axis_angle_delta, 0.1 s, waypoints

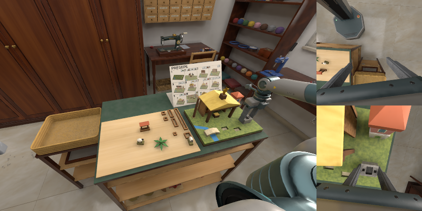R 359 -783 851, -1 0 -100, -21 -98 0, 57. L 462 316 1150, 0 0 -100, 0 100 0, 128. Base. Head -27 41. Camera 128 -40 1447, 67 -34 -66, -45 -89 0

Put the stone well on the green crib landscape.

right position: 0.0 0.0 -0.2; rotation: 0.76 0.63 -0.14 0.4; gripper: 4.6
left position: 0.0 0.0 0.0; rotation: -0.61 -0.79 0.06 0.1
base: 0.0 0.0 0.0
head: 0.7 0.0
